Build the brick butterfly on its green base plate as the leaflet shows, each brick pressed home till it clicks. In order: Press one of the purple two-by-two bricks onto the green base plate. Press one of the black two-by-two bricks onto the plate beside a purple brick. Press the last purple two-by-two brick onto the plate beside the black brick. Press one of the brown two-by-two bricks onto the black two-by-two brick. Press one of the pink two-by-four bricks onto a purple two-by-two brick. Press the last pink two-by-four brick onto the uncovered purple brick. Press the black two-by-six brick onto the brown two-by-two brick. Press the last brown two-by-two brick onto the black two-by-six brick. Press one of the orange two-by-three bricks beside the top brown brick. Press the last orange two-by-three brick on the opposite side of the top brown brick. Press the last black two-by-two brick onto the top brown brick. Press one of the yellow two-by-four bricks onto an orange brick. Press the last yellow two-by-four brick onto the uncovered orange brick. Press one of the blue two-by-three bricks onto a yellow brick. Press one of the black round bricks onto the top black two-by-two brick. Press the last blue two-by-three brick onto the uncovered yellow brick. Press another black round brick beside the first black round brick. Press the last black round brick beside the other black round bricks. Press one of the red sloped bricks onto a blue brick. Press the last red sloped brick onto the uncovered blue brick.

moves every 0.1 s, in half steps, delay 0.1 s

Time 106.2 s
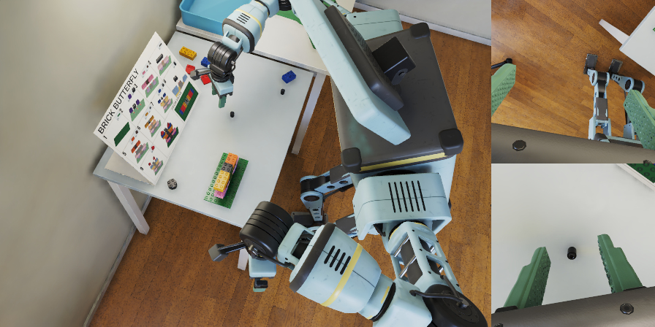C563 R487795462492600497461500592050e540726519 L515717300500600500497500600110e584666264

R464514611499536504500e537492527
R462514610501536504500
R458514610501536504500
R454516607501536504500
R450516606501536504500
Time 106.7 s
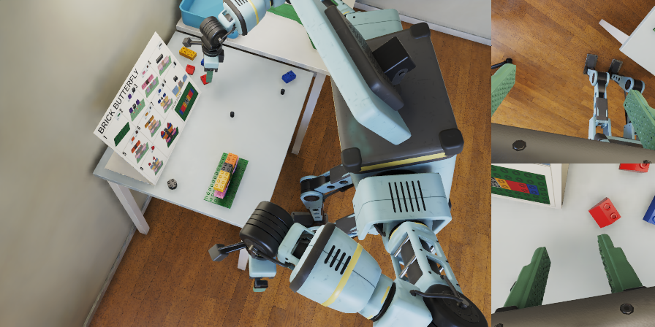C563 R476799492488599499495500600050e550726526 L515717300500600500497500600110e584666264

R451518604501536504500
R447518603501536504500
R444520598501536504500
R446520587502532502500e456512466
R449520575503528503500
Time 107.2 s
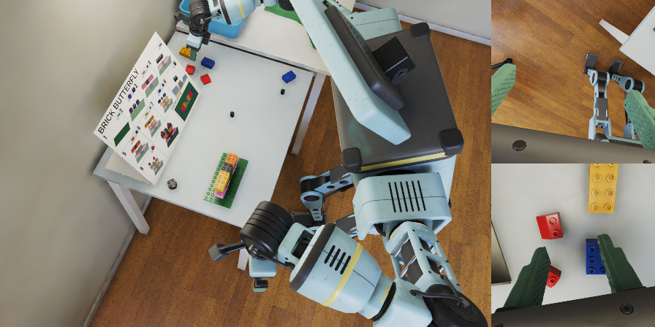C563 R462804521486599504529501596050e545729522 L515717300500600500497500600110e583666264

R453522564503526505500
R463532547503522503500
R475532529502518502500
R488518510
R496506501
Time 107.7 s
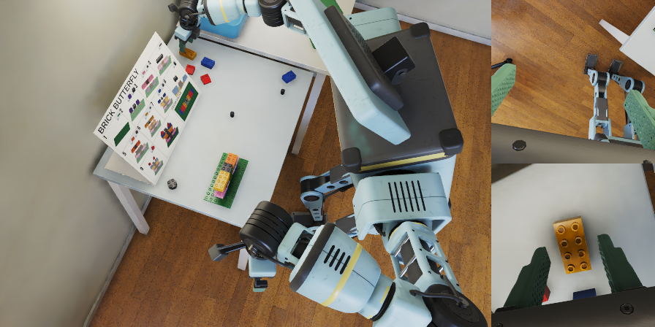C563 R453811534485599508548500588050e533735510 L515717300500600500497500600110e583666264

hold
hold
R498508498
R498518498
R498526498
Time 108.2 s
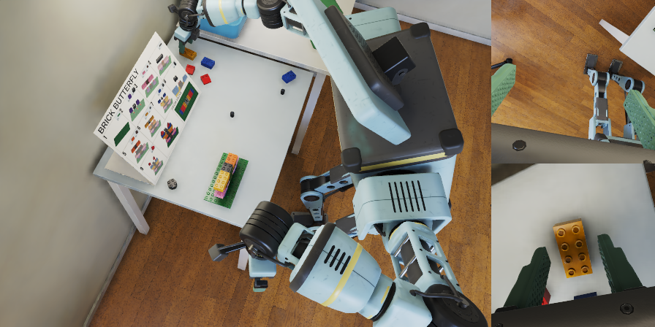C563 R452813534485598508548500588050e532736508 L515717300500600500497500600110e583666264

R498532498
R500530498
R500522498500500500468
R500510500
R500504500
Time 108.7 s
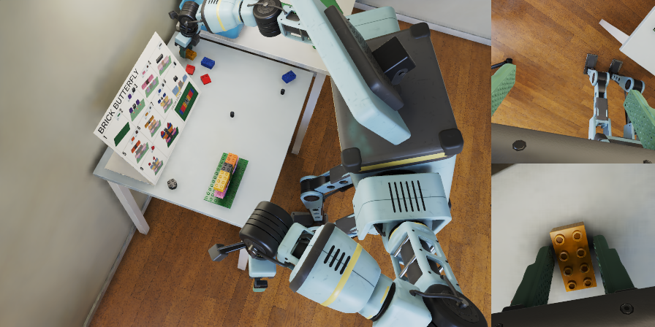C563 R452819534485599508548500588034e529741504 L515717300500600500497500600110e583666264

hold
R500496500
R503474497
R508452492500498500500
R521454478500490500500
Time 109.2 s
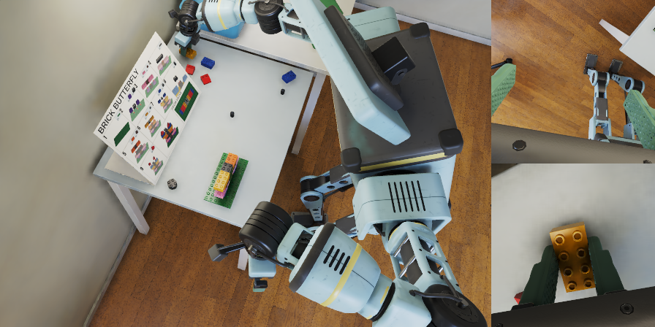C563 R452816533485598508548500588031e530739506 L514717300500600500497500600110e583666264

R535468463500482500500
R540476456500478500500
R546476447498474500500
R554474430498468498500
R561470415498462498500
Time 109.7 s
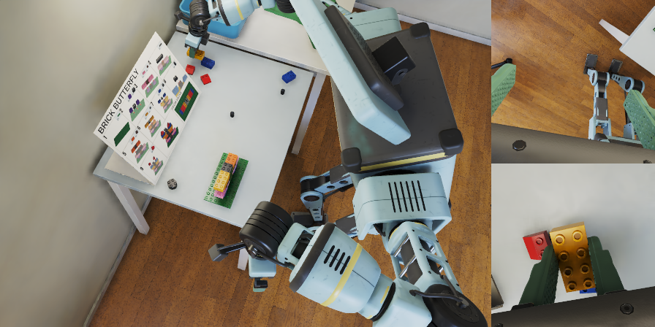C563 R463807521483598506530500595031e544731521 L515717300500600500497500600110e583666264

R564470405498460500500
R561472401498460500500
R557472398498458500500e520484512
R554474395498458498500e509486506
R550474394498460498500e502490502
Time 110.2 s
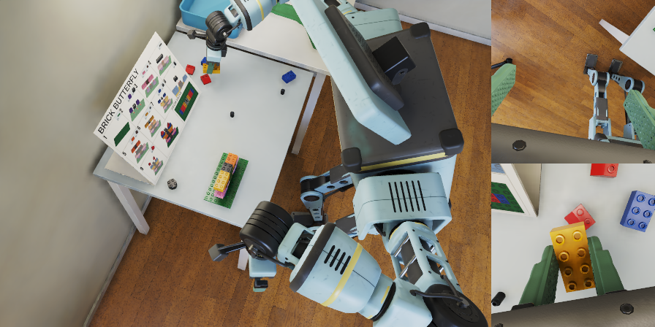C563 R479799496482598499493500600031e556726529 L515717300500600500497500600110e583666264

R546476391498460500500
R544476391500458500500
R540476390500458500500
R536478389498460498500
R533478386498460498500e448498468
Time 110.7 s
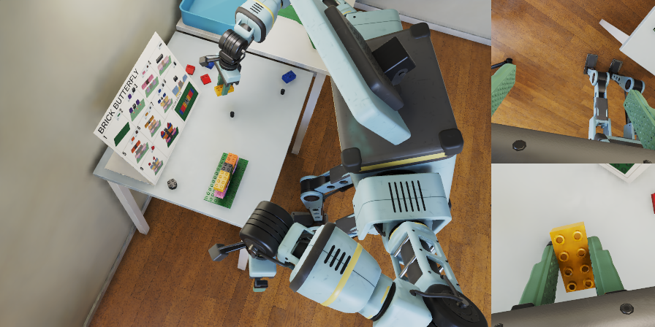C563 R492793466484598493456499590031e552725527 L515717300500600500497500600110e583666264

R529478386500460500500e438494458
R527480387500460500500
R523484386498460500500
R519484383498460500500
R515486383500460500500e427500421
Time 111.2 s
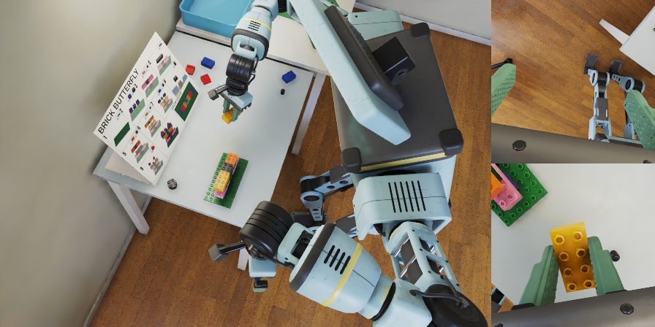C563 R499787435488598487425500567031e536725515 L515717300500600500497500600110e583666264

R509488383500460500500e431494413
R503494384500460500500
R499508400498464500500
R501532439498474500500
R500540473498486500500
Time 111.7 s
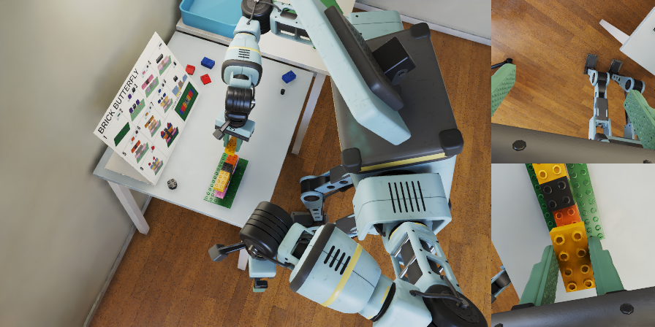C563 R501787405494599484407500536031e518726491 L515717299500600500497500600110e583666264

R499524494500494500500
R500506500500498500500
hold
hold
R500508502
R500516502
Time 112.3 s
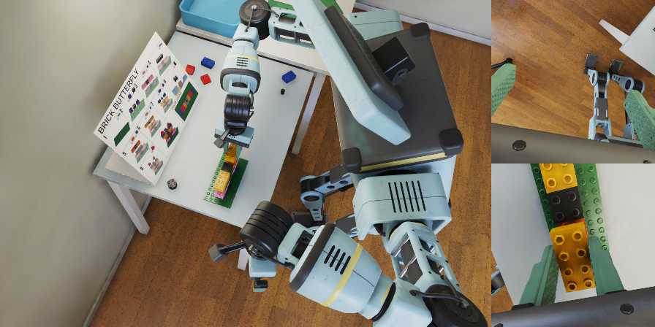C563 R501791404495599484405500532031e517729488 L515717300500600500497500600110e583666264

R498520500
R498520498
R500518498
R500516498
R498514500
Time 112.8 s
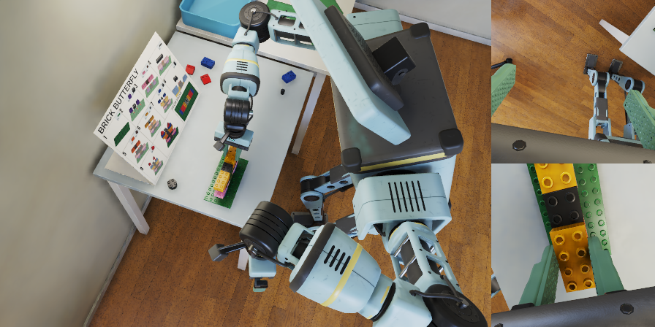C563 R501796403495599484405500532031e517732488 L515717300500600500497500600110e583666264

R500512500
R500514500
R500518500
R502526502
R502530502
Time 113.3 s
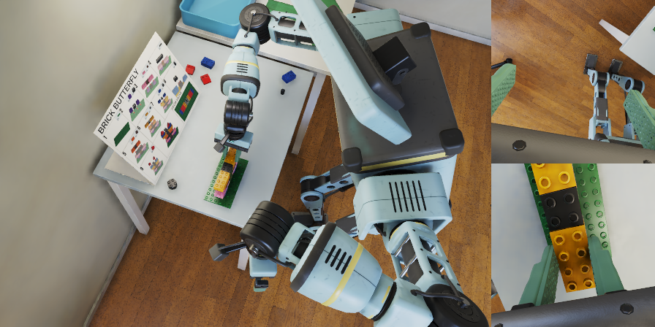C563 R501798403494598483405500532031e517733487 L515717300500600500497500600110e583666264

R502526502
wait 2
R502516502
R502506500
R502504500
R502504500500500498516
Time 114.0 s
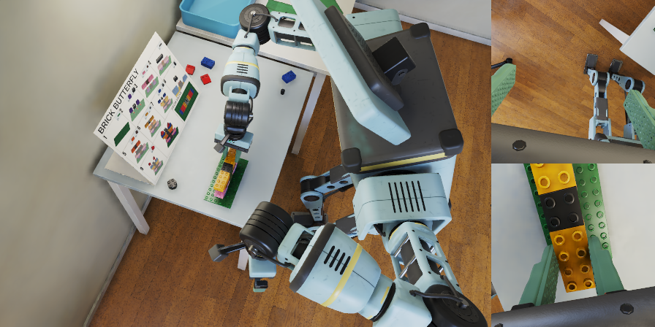C563 R501799403494598483405500532031e518734487 L515717300500600500497500600110e583666264

hold
hold
hold
R500494500
R499474504e497478503
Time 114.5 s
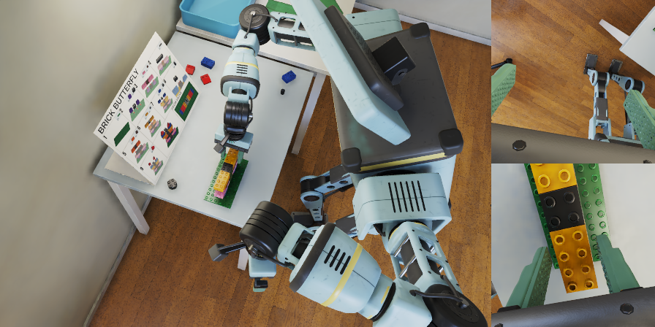C563 R501799403495598483405500532047e518734487 L515717300500600500497500600110e583666264

R494454517500496500500
R486464556502482500500
R479484596504468499503
R475500615504462499500
R474506617504462499500
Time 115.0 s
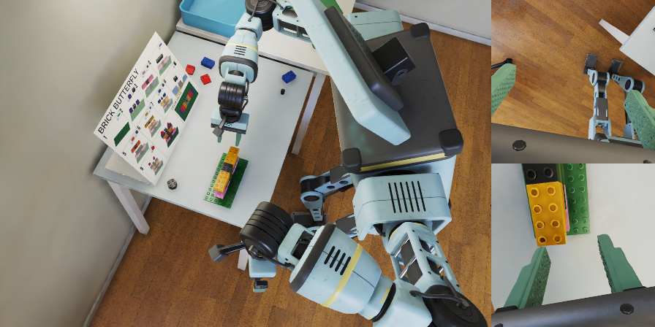C563 R497792418497599485401500516050e521728497 L515717300500600500497500600110e583666264

R475510615506460499500
R475512615506460499500e545488555
R475514615504460499500e545488549
R473512615504460501500e542492542
R473514615506460501500e541496538
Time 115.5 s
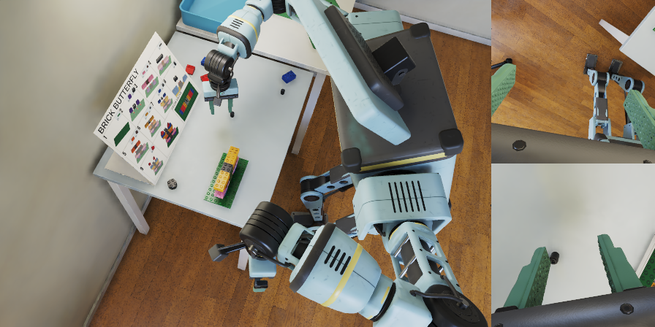C563 R490795450503599489402500479050e534725514 L515717300500600500497500600110e584666264

R473516615506460501500e536498530
R473518615505460503500e531498525
R473520615505460503500
R473520615503460503500
R473518615503460503500
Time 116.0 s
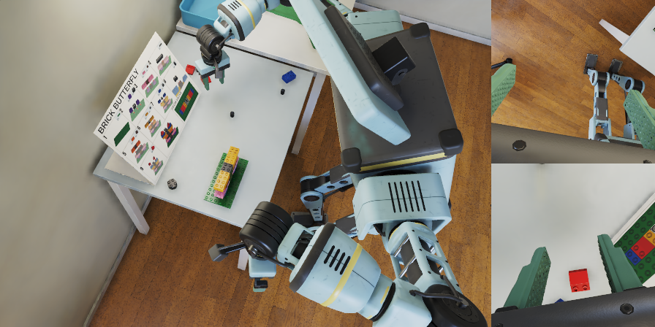C563 R483799481503600495417500445050e544725522 L515717300500600500497500600110e583666264

R473522615505460503500
R473524613505460503500
R472526611503460503500
R473530607503462505500
R480536582503468505500e490510492
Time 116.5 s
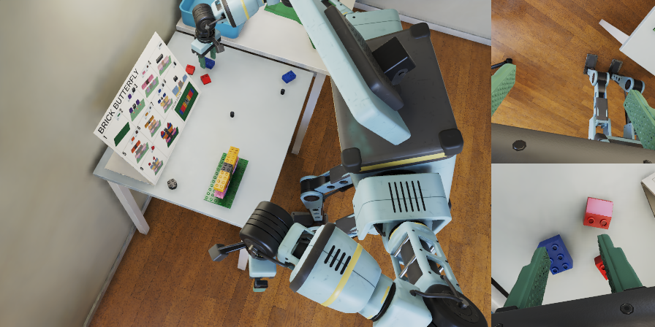C563 R475806513502600499442500419050e547727524 L515717300500600500497500600110e583666264

R487536550502476502500
R493522523502486502500
hold
hold
hold
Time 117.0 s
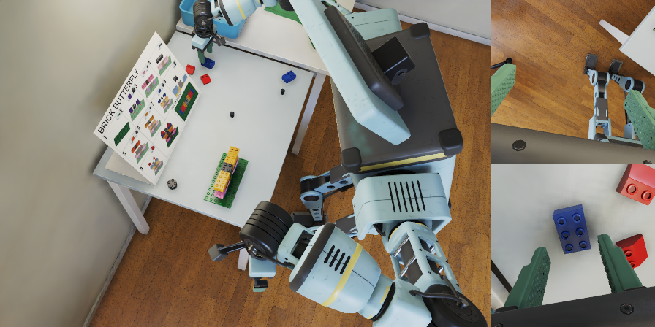C563 R473812522500600500455500411050e545729522 L515717300500600500497500600110e583666264

hold
hold
R498508500
R498518500
R498526500
R500530500
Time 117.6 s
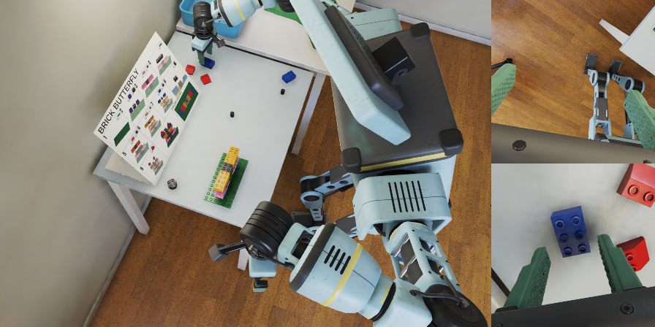C563 R473814522500600500455500411050e544730522 L515717300500600500497500600110e583666264

R500528498
R500522500500500500468
hold
R500504500
R500500500
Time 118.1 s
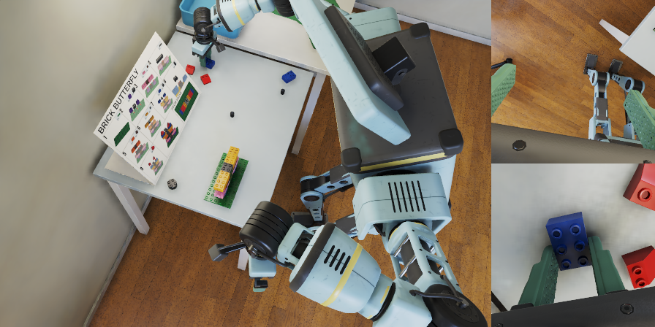C563 R473820522500600500455500411031e543733520 L515717300500600500497500600110e583666264

R500496500
R501474494
R501452484500502500500
R507448448500514500500
R513456411500526500500
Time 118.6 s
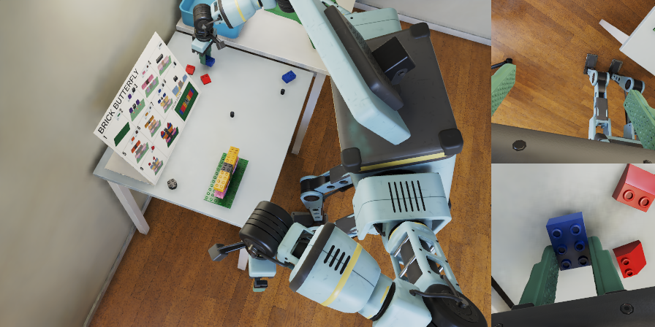C563 R473813519500600500453500412031e545731522 L515717300500600500497500600110e583666264

R516462391500532500500
R516466389500534500500
R516468389498534500500e482484490
R516470387498534500500
R516472387500534500500
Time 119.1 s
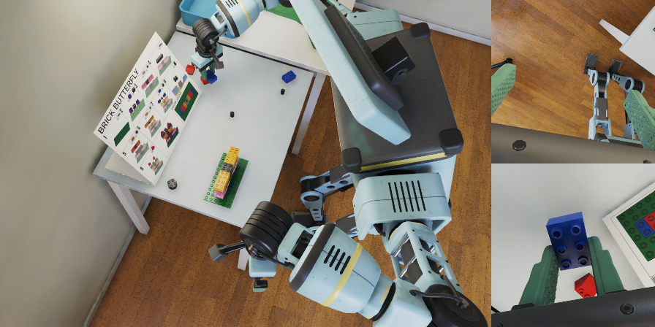C563 R477803490499600500429500430031e545726522 L515717300500600500497500600110e583666264

R518476387500534498500
R516474387498534500500
R516474387500532500500
R516476387500532500500e453492455
R516478387500534500500
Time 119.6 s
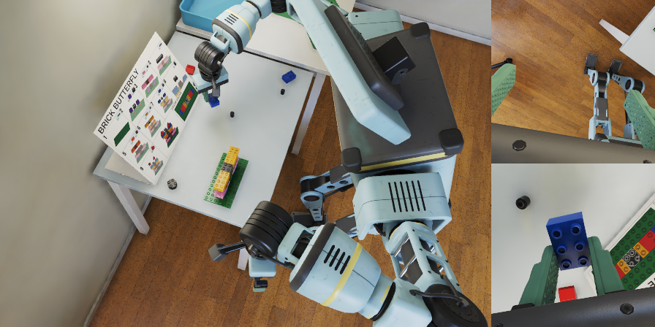C563 R482796459500600500411500455031e535725515 L515717300500600500497500600110e583665264

R516478387498534500500
R516476387498534500500
R516478387500534500500
R516480387500534500500e452494422
R516480387500534500500
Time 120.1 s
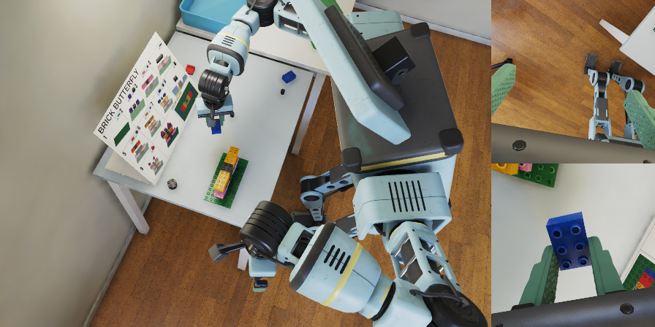C563 R487790428500600500401500485031e522724498 L515717300500600499497501600110e583665264

R516480387500534500500
R517482385500532502500
R517486385500532502500
R517490385500534500500
R518498391498532500500
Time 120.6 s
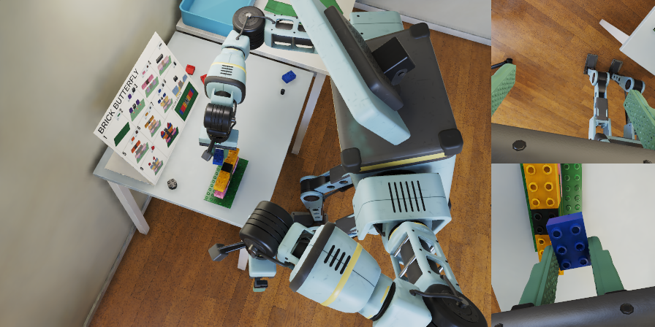C563 R492785397500600500401500516031e511724473 L515717300500600499497501600110e583666264

R512520427498524502500
R506536464500514502500
R502528490500506500500
R500510498
R500502500
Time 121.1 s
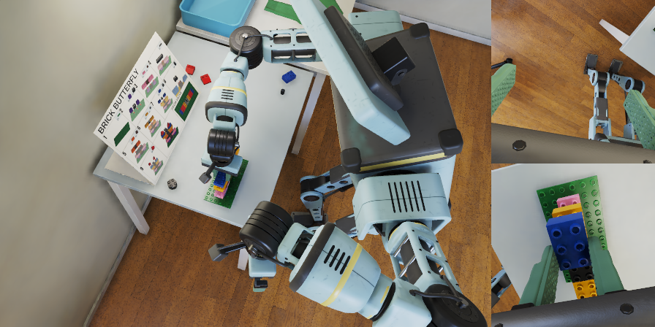C563 R494790383500600500405500532031e510727458 L515717300500600500497500600110e583666264

R500500500500500500500
hold
R500504502
R500510502
R500512500
R500510500
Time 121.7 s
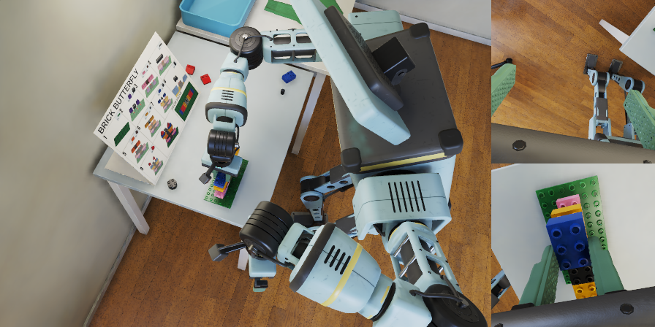C563 R494792383500600500405500532031e510728458 L515717300500600500497500600110e583666264

R500510500
R500510500
R502512502
R501516504
R503522505
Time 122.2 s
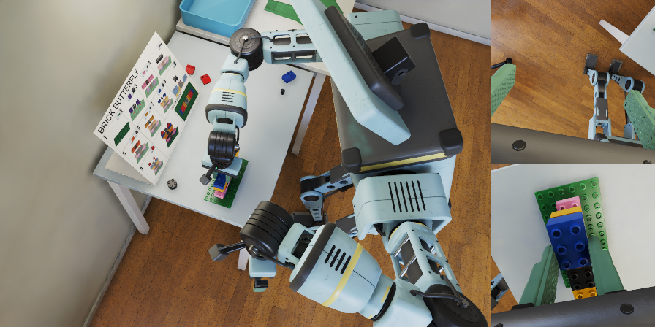C563 R494793383500600499405500532031e510729458 L515717300500600500497500600110e583666264

R503526507
R503524507
hold
hold
R503526507505500497500
R503526507505500495500
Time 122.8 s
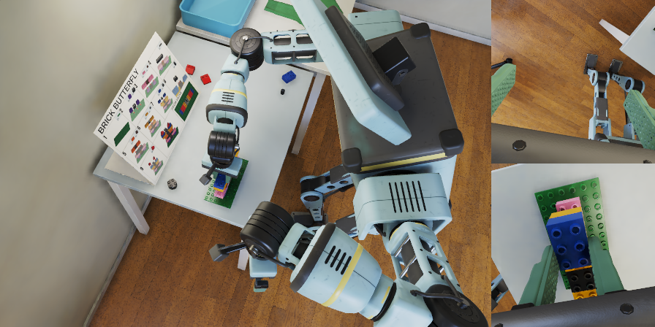C563 R494794383500600499405500532031e510730458 L515717300500600500497500600110e583666264

hold
hold
R503516505500500498500
R502506500498500498500
R502504500
R502504500498500498516e500494500
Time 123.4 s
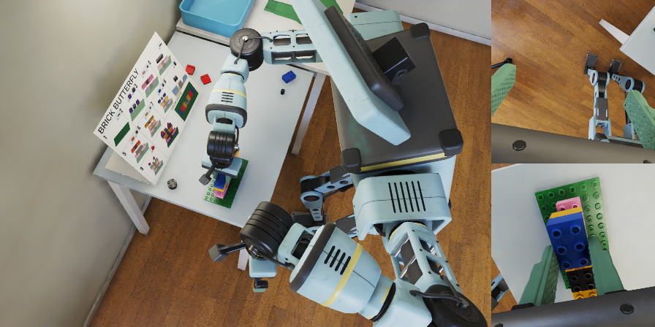C563 R494794383500600499405501532031e510730458 L515717300500600500497500600110e583666264

Re500494500
R500502500
hold
R500494500
R498474500
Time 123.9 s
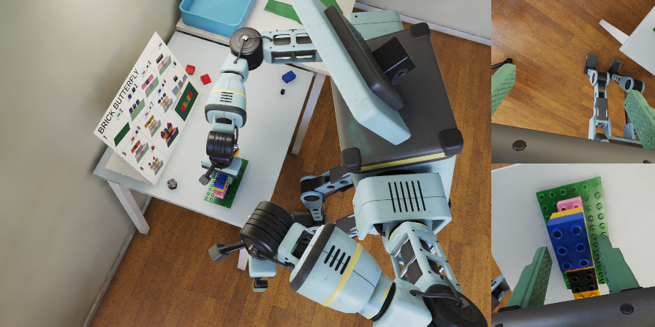C563 R494795383501600498405502532047e510729458 L515717300500600500497500600110e583666264

R489456502500502500500
R452460506498514502500
R412480508493528505503
R393504512493536505500
R391522511492538507500
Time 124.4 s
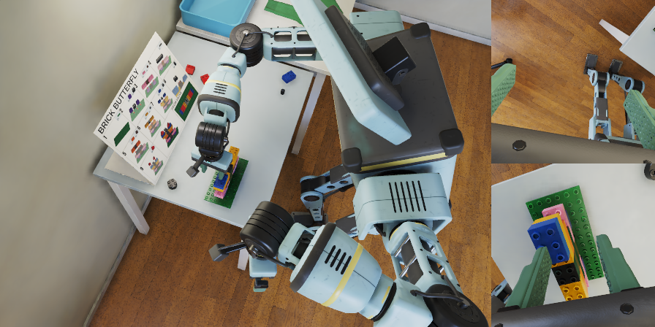C563 R484787384500600496409501542050e510726458 L515717300500600500497500600110e584666264

R394538510492538507500
R400552509492538508500
R414570508494536509500
R431584507496534509500
R458580503496530507500
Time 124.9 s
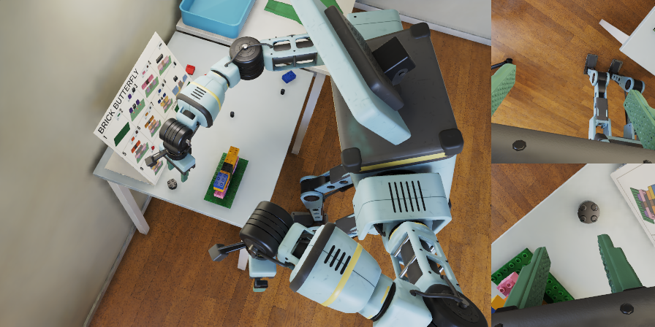C563 R456798387492599490429501570050e511732450 L515717300500600500497500600110e583666264

R482564500496522507500
R494536499497512505500
R500512500
hold
hold
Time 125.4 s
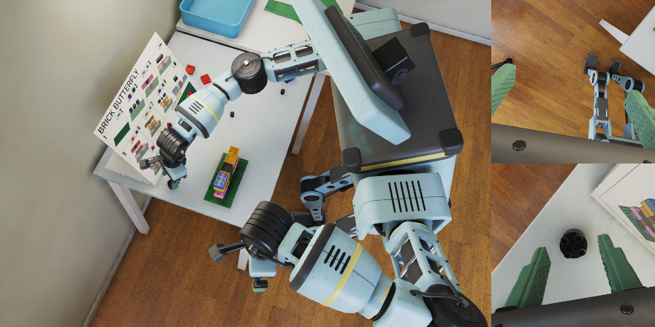C563 R450811387486598490442500582050e513739444 L515717300500600500497500600110e584666264

hold
hold
R502508500
R502518500
R502526498500502500500
R502530498
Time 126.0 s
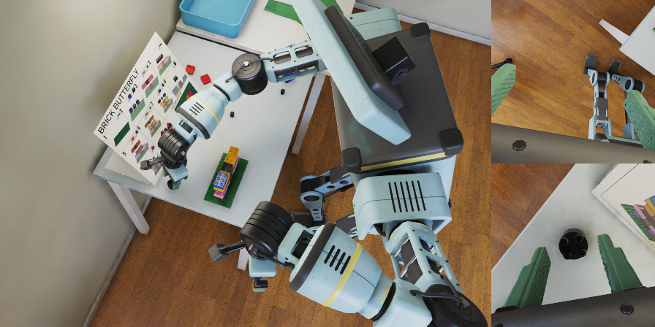C563 R451814387486598490442500582050e513740444 L515717300500600500497500600110e583666264

R502528500
R500522502500500500468
R500512500
hold
hold
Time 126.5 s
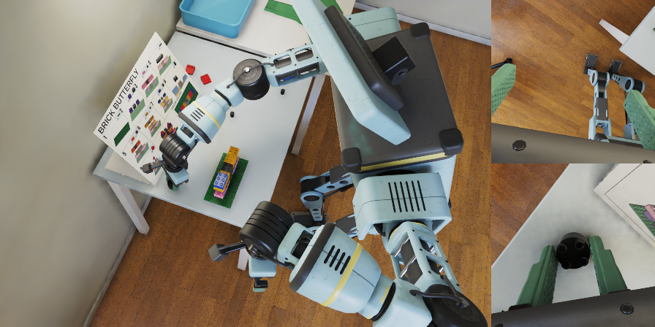C563 R451819387486598490443500582031e514744442 L515717300500600500497500600110e583666264

R500494500
R502470500
R506444501500496500500
R525430506500486500500
R550426507500476500500
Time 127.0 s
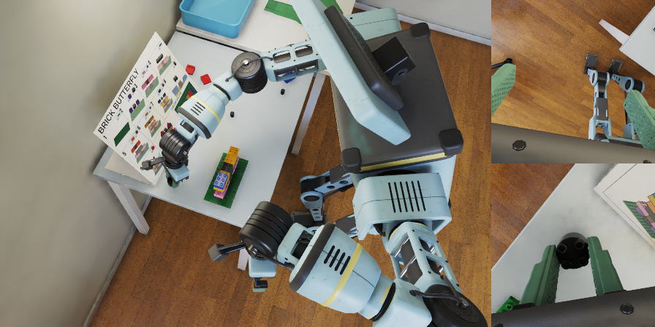C563 R452811387486598489441500580030e513740445 L515717300500600500497500600110e583666264

R569426511500468498500
R587428513500464498500
R599434513500462498500
R605440515500462498500
R609448516500462498500e506468557
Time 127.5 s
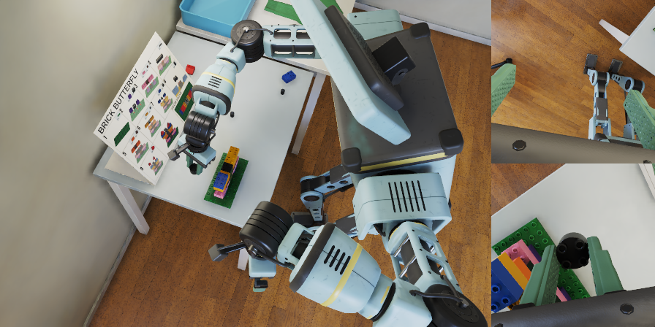C563 R474792390489598486419499558030e511730467 L515717300500600500497500600110e583666264

R615456515500462498500e509472553
R595484515500466498500e508488537
R558522508500476498500
R526536504501486496500
R508522500
